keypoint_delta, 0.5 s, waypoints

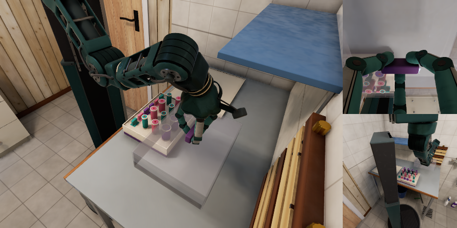R 78 381 334, 0 100 0, -89 0 -46, 23, tips 0 -20 153, 17 10 153, -17 10 152. Base. Camera 1468, 3 68 73, 100 -4 0

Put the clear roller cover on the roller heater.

R436517692483500497510500510t500505498i493496497m514492493 B500500500
